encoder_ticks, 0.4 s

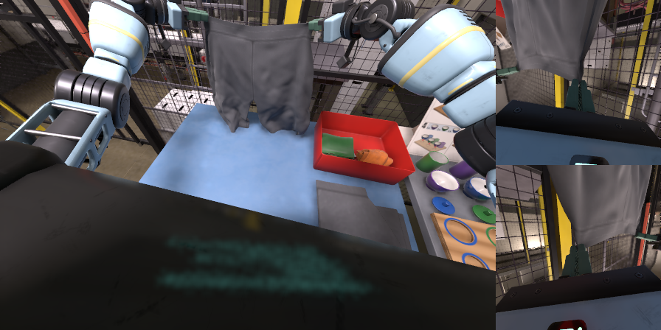R joints 101 14 -76 52 -89 26 -22, 757 -18 462, 73 64 -25, -68 71 -19, 3. L joints 90 27 -19 35 86 -63 114, 758 338 462, 74 -63 -24, 67 72 19, 3. Torso joints 505. Base. Head 14 54. Camera 101 19 620, 56 14 -81, 25 -97 0
3197,2213,1188,2639,1037,2348,1803,3,3072,2350,1830,2447,3021,1333,3340,3,505,0,0,2048,2212,2668

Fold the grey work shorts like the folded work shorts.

3208,2239,1152,2747,1001,2381,1921,5,3041,2413,1838,2511,3036,1227,3380,6,505,0,0,2048,2212,2668
